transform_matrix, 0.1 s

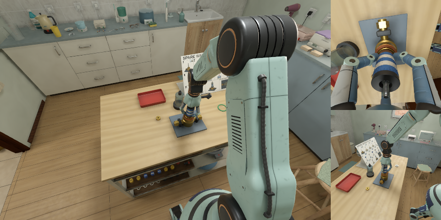R 479 -96 922, 0 0 -100, -79 61 -1, 37, tips 0 -26 146, 23 13 146, -23 13 146. Base. Camera 43 187 1553, 60 -19 -77, -30 -96 0
matrix: -0.608 -0.794 0.003 0.479 -0.794 0.608 -0.005 -0.096 0.002 -0.005 -1.000 0.922; gripper: 0.037; thumb: 0.000 -0.026 0.146; index: 0.023 0.013 0.146; middle: -0.023 0.013 0.146
base: 0.000 0.000 0.000

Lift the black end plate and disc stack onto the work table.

gripper: 0.022; thumb: 0.000 -0.019 0.143; index: 0.013 0.008 0.141; middle: -0.012 0.007 0.141
